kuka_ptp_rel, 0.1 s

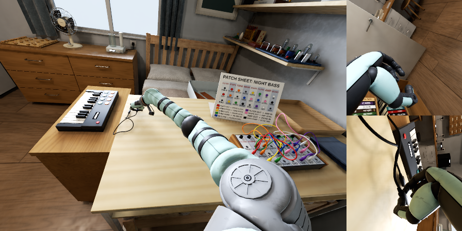R joints 60 45 -25 45 84 -53 -52, 723 -405 824, 37 -33 -87, 67 74 0, 1, tips 14 28 89, 16 48 91, 6 36 57. L joints 133 109 -126 110 -141 90 -138, 455 532 1008, -12 12 -98, -71 -70 0, 12, tips 14 -22 91, 14 -57 91, 5 -37 62. Torso joints 199. Base. Head -45 32. Camera 153 -63 1331, 49 -61 -62, -70 -70 13

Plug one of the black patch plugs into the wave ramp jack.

R: PTP_REL {A1 -0.80, A2 3.33, A3 0.17, A4 5.98, A5 -0.05, A6 -3.44, A7 6.80}
R: GRIP(0.0)
R: SET_thumb({thumb_x 1.0, thumb_y 1.7, thumb_z -0.7})
R: SET_index({index_x 0.8, index_y -1.1, index_z -0.9})
R: SET_middle({middle_x 0.0, middle_y 0.0, middle_z -1.6})
L: GRIP(12.5)
